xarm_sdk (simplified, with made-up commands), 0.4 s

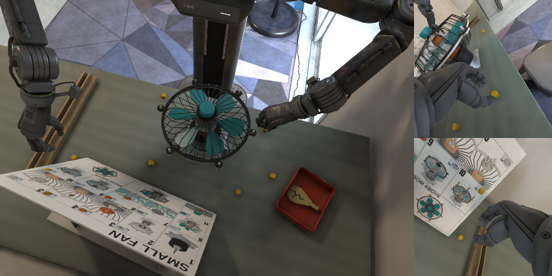R 622 -275 135, 0 0 -100, 99 -16 0, 29, tips 13 19 104, 20 60 105, 5 60 105, -9 34 55, -18 33 50. L 377 265 51, 0 0 -100, -22 97 0, 28, tips 12 -19 104, 20 -60 105, 5 -60 105, -8 -34 55, -18 -33 50. Base. Camera 793 144 732, -42 -7 -90, -25 97 4
right.set_servo_cartesian([622.4, -275.3, 134.5, -179.9, 0.0, 80.8])
right.set_gripper_position(304)
right.move_thumb(12.8, 18.6, 104.4)
right.move_index(19.6, 59.9, 105.2)
right.move_middle(5.3, 60.1, 105.2)
right.move_ring(-8.5, 33.7, 55.3)
right.move_little(-18.3, 33.3, 49.9)
left.set_servo_cartesian([377.5, 265.2, 50.9, 179.7, -0.2, -167.0])
left.set_gripper_position(300)
left.move_thumb(12.2, -18.9, 104.4)
left.move_index(19.8, -59.9, 105.3)
left.move_middle(5.3, -59.9, 105.3)
left.move_ring(-7.9, -34.1, 55.5)
left.move_little(-17.9, -32.5, 50.4)
base.move(0.0, 0.0, 0.0)

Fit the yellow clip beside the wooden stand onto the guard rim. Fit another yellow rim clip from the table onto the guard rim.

right.set_servo_cartesian([624.0, -279.6, 53.8, -180.2, -0.2, 79.7])
right.set_gripper_position(301)
right.move_thumb(12.9, 18.3, 104.4)
right.move_index(19.6, 60.0, 105.3)
right.move_middle(5.0, 59.6, 105.5)
right.move_ring(-8.5, 33.7, 55.4)
right.move_little(-18.1, 33.3, 50.0)
left.set_servo_cartesian([377.5, 265.2, 50.7, 179.7, -0.2, -167.0])
left.set_gripper_position(298)
left.move_thumb(12.4, -19.0, 104.8)
left.move_index(20.2, -59.5, 105.6)
left.move_middle(5.2, -60.1, 105.4)
left.move_ring(-8.0, -34.3, 54.8)
left.move_little(-17.8, -32.5, 50.5)
base.move(-0.1, -0.1, 0.0)
